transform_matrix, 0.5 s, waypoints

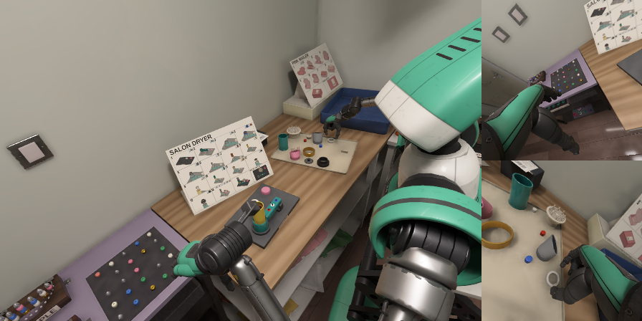R 439 -576 46, 0 0 -100, 93 -36 0, 29, tips 15 17 125, 15 77 125, 6 44 74, -10 40 66, -21 39 60. L 445 429 277, 0 0 -100, -100 0 0, 96, tips 15 12 123, 21 -106 124, 4 -106 125, -13 -107 122, -28 -104 102. Base. Camera 164 602 799, 49 -64 -59, -84 -52 -15
right matrix: 0.363 0.932 0.001 0.439 0.932 -0.363 0.001 -0.576 0.002 0.001 -1.000 0.046; gripper: 0.029; thumb: 0.015 0.017 0.125; index: 0.015 0.077 0.125; middle: 0.006 0.044 0.074; ring: -0.010 0.040 0.066; little: -0.021 0.039 0.060
left matrix: 0.000 -1.000 -0.001 0.445 -1.000 0.000 0.000 0.429 0.000 0.001 -1.000 0.277; gripper: 0.096; thumb: 0.015 0.012 0.123; index: 0.021 -0.106 0.124; middle: 0.004 -0.106 0.125; ring: -0.013 -0.107 0.122; little: -0.028 -0.104 0.102
base: 0.000 0.000 0.000

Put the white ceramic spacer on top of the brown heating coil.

right matrix: 0.363 0.932 0.001 0.438 0.932 -0.363 0.001 -0.576 0.001 0.001 -1.000 0.023; ring: -0.010 0.041 0.066
left matrix: 0.000 -1.000 -0.001 0.445 -1.000 0.000 0.000 0.429 0.000 0.001 -1.000 0.278
